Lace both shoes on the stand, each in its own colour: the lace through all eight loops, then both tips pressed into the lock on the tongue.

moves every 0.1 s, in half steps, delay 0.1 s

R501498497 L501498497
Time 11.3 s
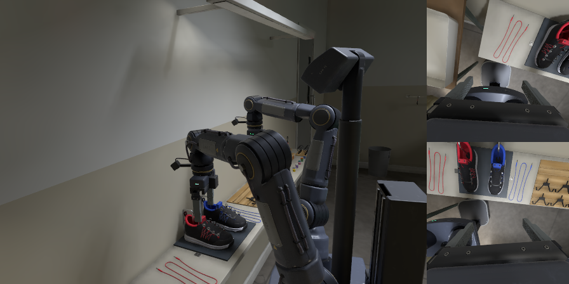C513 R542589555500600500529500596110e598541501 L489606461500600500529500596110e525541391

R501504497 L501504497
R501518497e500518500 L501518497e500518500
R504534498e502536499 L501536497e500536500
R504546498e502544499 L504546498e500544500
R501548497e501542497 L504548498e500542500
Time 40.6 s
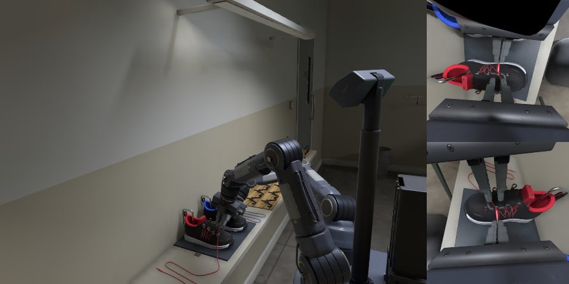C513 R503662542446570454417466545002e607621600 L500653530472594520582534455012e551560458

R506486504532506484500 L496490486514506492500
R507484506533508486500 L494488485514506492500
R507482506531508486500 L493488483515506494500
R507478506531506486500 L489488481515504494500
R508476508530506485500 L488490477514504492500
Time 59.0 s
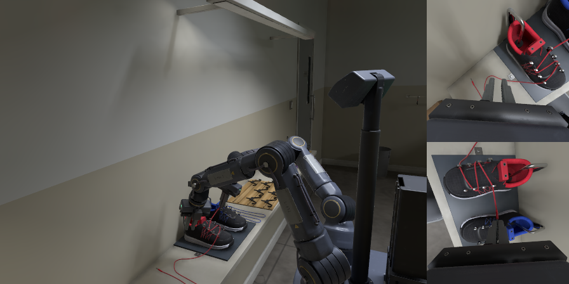C513 R504645556470594514420467550002e593586580 L469646507471592525592520534015e542560449

R531444511526514484500e486472467 L445524454512466493500
R531446511522512486500e494474472 L445528458512468493500
R531450517514508492500e512476482 L447532462512468493500
R535456526e530480494 L450534469513468494500
R540454533502500499500e542482501 L449536474513466494500
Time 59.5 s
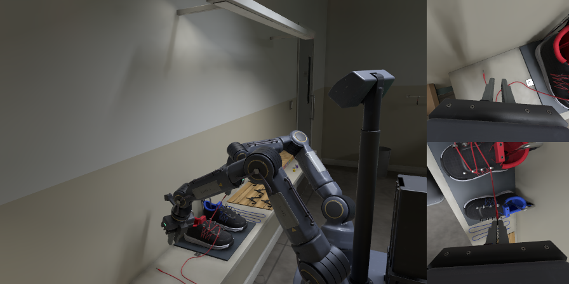C513 R512631560483592535421466551002e593578573 L453654496470592526578508562015e533564448

R543450538502500499500 L449544483508474494500
R550442546 L443558490506488498500
R548444545 L449556498
R535460531 L468538501
R520478515 L486520504500500500500
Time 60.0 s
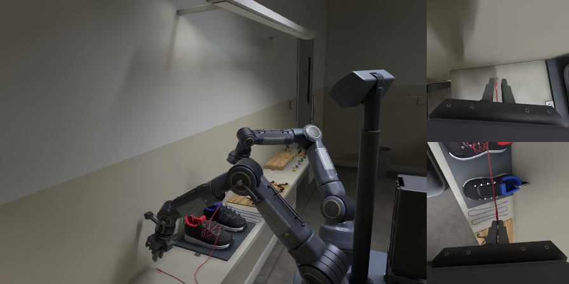C513 R523617571483592536422466552002e608572572 L439667492469591527565500576015e520574452

L496508502
hold
hold
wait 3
L503496501
R504498498
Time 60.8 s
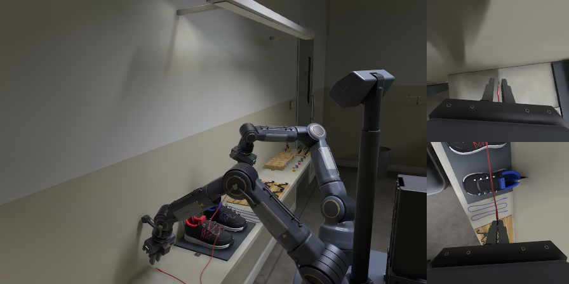C513 R526615573483592536421466552002e611571571 L437670492469591527565500576015e518577453

hold
hold
hold
R489514490496502502500
R476532480492506501500
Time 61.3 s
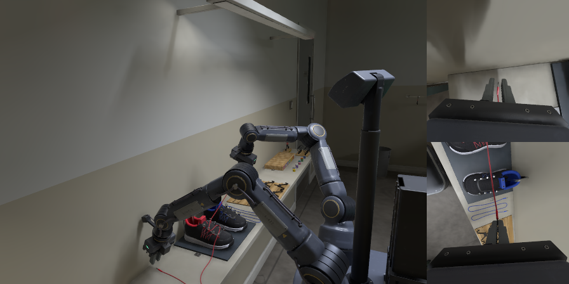C513 R525615573483592536422466552002e611571571 L437670493469591527565500576015e518577453

R464554468488510503500
R457568460486514504500e443534520
R454578454483516505500e439540520
R456578454481518506500e446540517
R464582452478520505500e453538516
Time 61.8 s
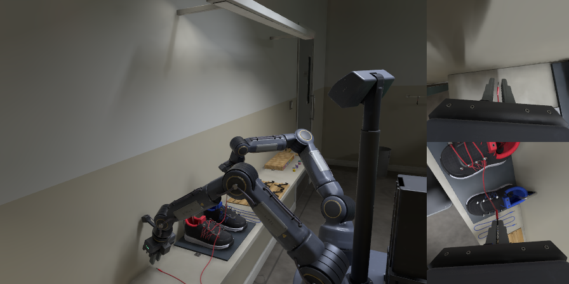C513 R514632563484595525430471565002e599578575 L437670493469591527565500576015e518577453

R473582453476520506500e461538517
R482580453475522507500e473538518
R491574458475522507500e485534520
R500568461475524507500e494530522
R511560465475522507500e506526524
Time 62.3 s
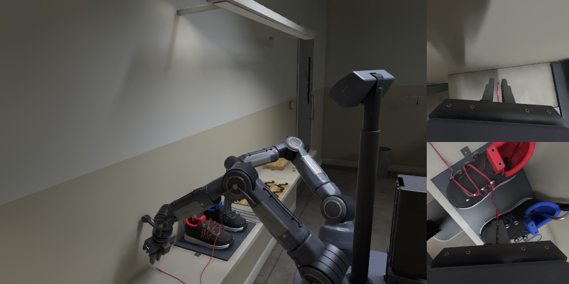C513 R508654551482598507446484583002e590587579 L437670493469591527565500576015e518577453

R519554468475522507500e517522523
R529548470476522506500e523518523
R546546465483516505500e528510519
R556544463490508502500 L502500499
R540536476 L506514498
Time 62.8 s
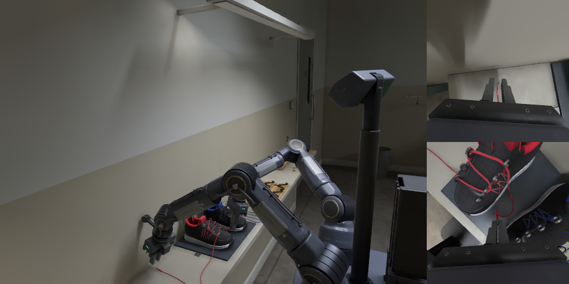C513 R516669542477597492463499593002e594592585 L437670493469591527565500576015e518576453

R514526492 L508528499
R504520498 L506530499
R500514500 L504526498498498501500
R502510499 L503518497
R502506499 L502510499
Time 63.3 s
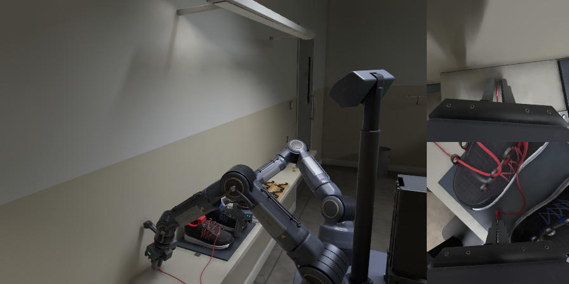C513 R519675540477597491463500593002e595593586 L438677493469591526564501576015e517578454

hold
L502500499
R500498500501500502510 L501500497500500500485
hold
R502498499500500500500
hold
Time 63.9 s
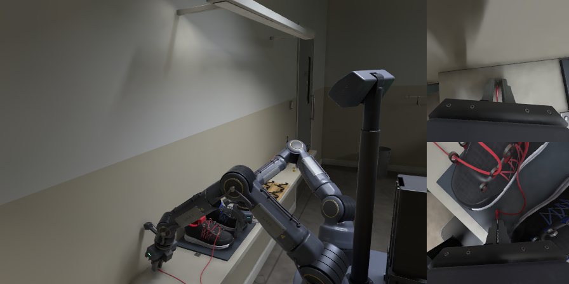C513 R519676540476597491463500593002e595593586 L438677493469591526564501576015e516579454

hold
hold
R502496499 L502498499
R502482499496506500500 L506484499
R503466501490512498500 L516466497502500499500
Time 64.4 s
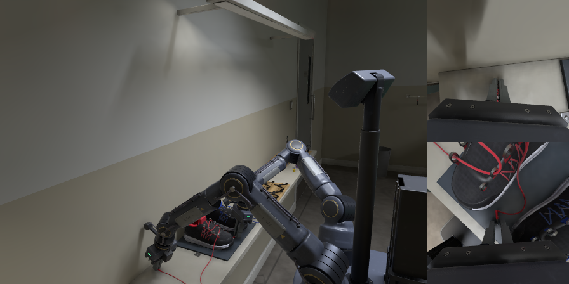C513 R519675540477597491463500593012e595593586 L438677493469591526564501576002e516579454

R503450503484518498500e527496506 L540450496505498496500
R503440503480524498500e532496508 L566448496508496492500e546454480
R505440507477526497500 L589452499512494486500
R505448507477524497500 L599462503512494482500
R502456506480524498500 L602472510514492481500
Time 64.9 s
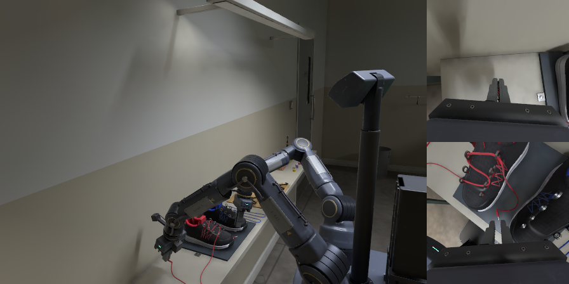C513 R520663541476595480480515597012e603591587 L451666492473591530562493578002e526568449

R502462504480522498500 L603478516514492481500
R503466503480522498500 L601482522514492481500
R503468501479524496500 L602484530515492478500
R501470497479524496500 L600486540515492478500
R499472494477524497500 L594486546515492480500
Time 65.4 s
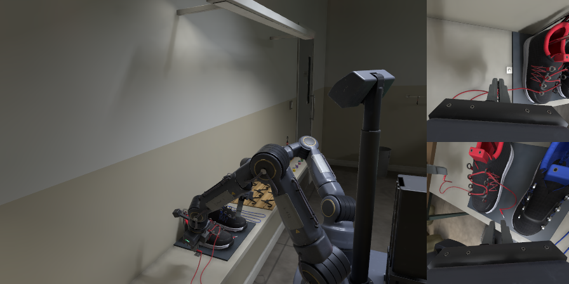C513 R520653543473590467502535594012e610589587 L478661497486591540553472580002e539560439

R499476492477526497500 L584488553517492479500
R497478488477526497500e516506506 L575488557516490478500
R495480483477526497500e511506506 L563488560516490478500
R494484481477526497500e510502502 L552488560517492479500
R492488477477526497500e509500500 L539488555517492479500
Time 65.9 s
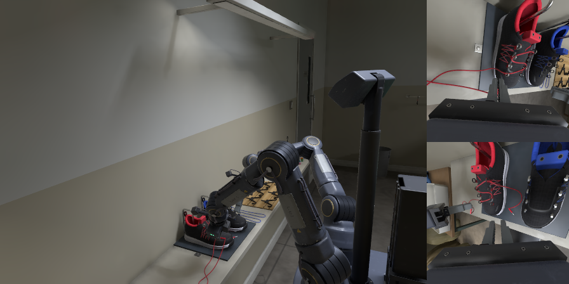C513 R519646540466583456525554581012e614589588 L500657512500585552538452579002e543558438

R492494471477526497500e507502501 L529488551516490478500
R490500467477526497500 L517486545516490478500
R488504468477526497500 L510488537517492479500
R490508472480524498500 L504488529516492482500e479510507
R493510475482520499500 L501488522515492485500e483508507
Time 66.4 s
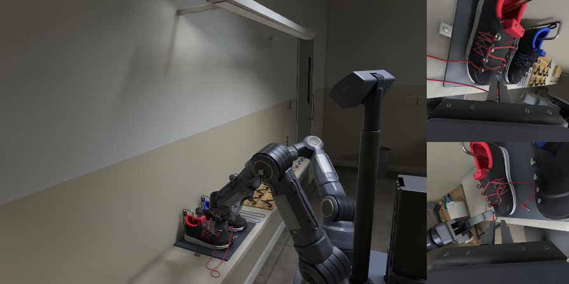C513 R516645533456574448545568559012e615589588 L507655525511575565520434573002e538560440

R496508480487514499500 L499490513510494489500e486506504
R497506488493508499500 L498494505506498493500
R499502492
R500500496498502501500 L500498500
hold
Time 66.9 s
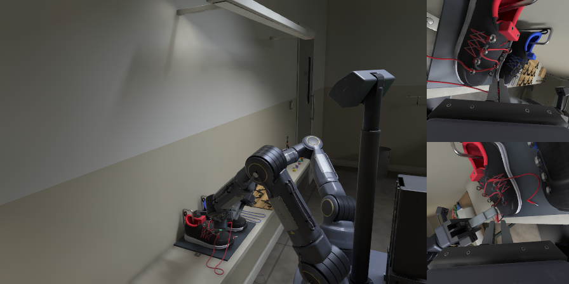C513 R515648529451569446551573546012e615589588 L506653529515568571510427568002e535562441

hold
L501498497
hold
R502498499
L500500496
hold
L501498497
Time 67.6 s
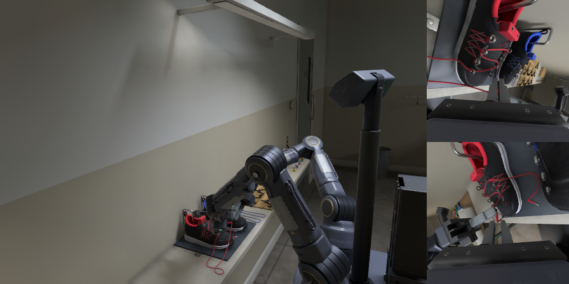C513 R515648529450568446552573545012e615589588 L506653529515569571511427568002e535562441

hold
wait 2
R497506488
R492512482502502499500
R491514480
R497512482
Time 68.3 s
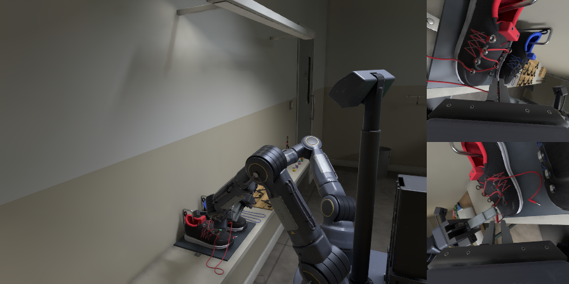C513 R514649527450568447552573545012e613589588 L506653529515569571511427568002e535561441

R499510487
R499504492
hold
hold
R504500498500500500488
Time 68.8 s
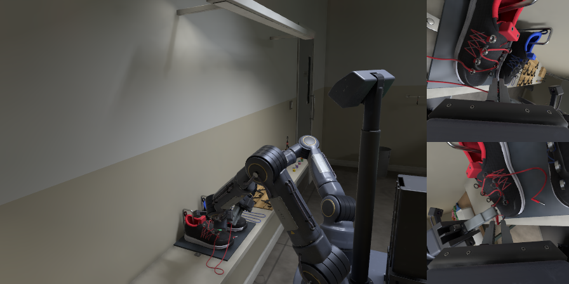C513 R513651525450569447552572545012e610588587 L506653529515569571511427568002e535561441

hold
R501498497
hold
hold
hold
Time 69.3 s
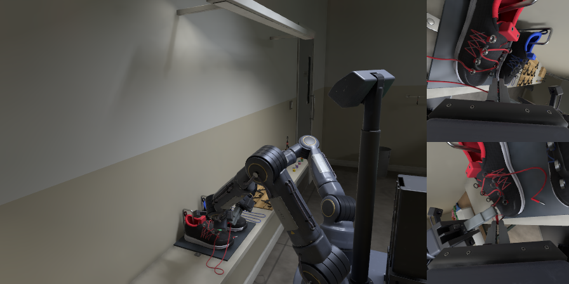C513 R513651524450569447552572545004e610588587 L506653529515569571511427568002e535561441

L502498499500498500510
hold
L502498499500500500500
hold
L501500497
hold
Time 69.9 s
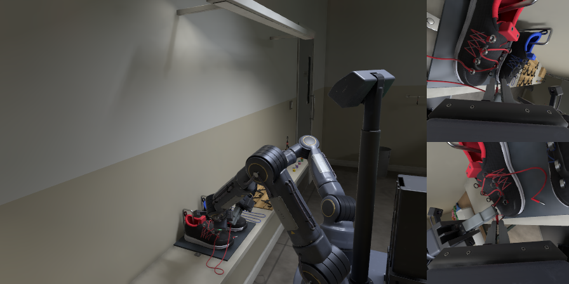C513 R513651524450569447552573545004e610588587 L506653529515569571510427568012e535561441

L498498496
L490490491
R502500499501500502500 L482482484501502502500
R502502506508490508500 L484484479497512508500
R503504512515480515500 L488488477492522517500
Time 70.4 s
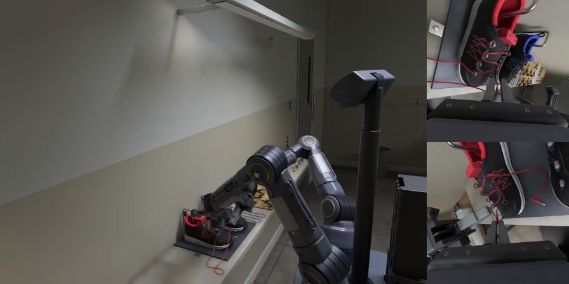C513 R513652525450569447551573546004e610588587 L503651527515569571512427568012e535561439

R502506514519476518500 L489492479492528521500
R502506514519478518500 L491492480492528521500
R501506513519478518500e504524514 L492494482490528522500
R503506512519476518500e502526514 L495494483490528522500
R501506513519476518500e502524514 L495494485492528521500
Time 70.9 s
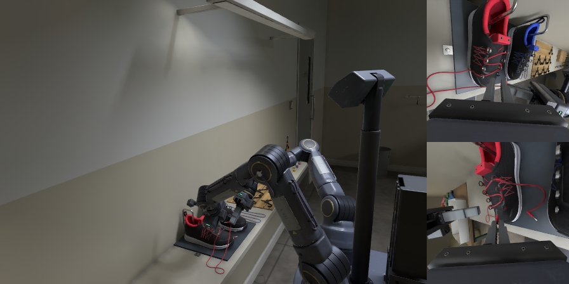C513 R513654529450569448527569567004e612594590 L501649521518578560543439566012e537561439

R501506513521476519500e504522514 L495494485492528521500
R501506513521476519500 L497496488492528521500
R500506511519476518500 L498496490492528521500
R500506511519476518500 L498498490492528521500
R500506511519476518500 L499498492492528521500
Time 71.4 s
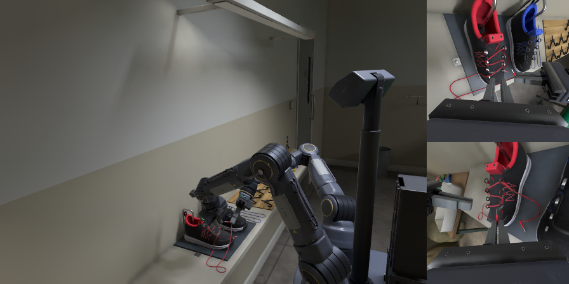C513 R513656532450570449498558582004e613600594 L499648518516586549570455555012e538560440

R500508509519476518500 L499498494492528521500
R498508510519476518500 L502500495490528522500
R498506510519478518500 L502502495490528522500
R500506509519478518500 L501500497492528521500
R499506507519476518500 L502502499492528521500
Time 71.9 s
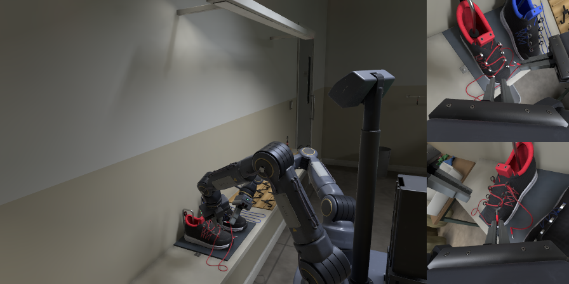C513 R512658536449570451471540587004e613606596 L499648517510592538590475537012e540559442

R499506507519476518500 L504502500492528521500
R497506508521476519500 L505504502492530523500
R496506506519476518500e497528508 L505504502492528521500
R495506504519476518500 L506504504490528522500
R496508506519478518500 L505504507492528521500
